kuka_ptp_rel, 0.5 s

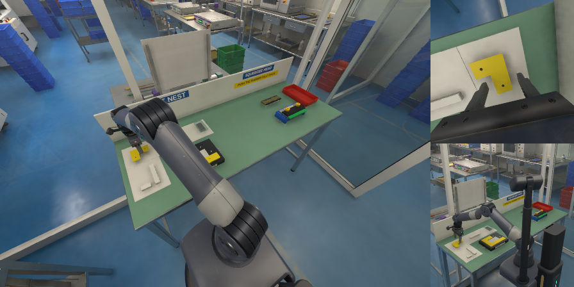R joints -17 62 49 0 62 -73, 669 192 52, 11 4 -99, 99 0 11, 65. Torso joints 474. Base. Camera 8 114 692, 56 -33 -76, -51 -86 0

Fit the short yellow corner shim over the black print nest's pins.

PTP_REL {A1 -0.16, A2 5.52, A3 -7.99, A4 -0.39, A5 8.32, A6 0.26}
GRIP(51.9)
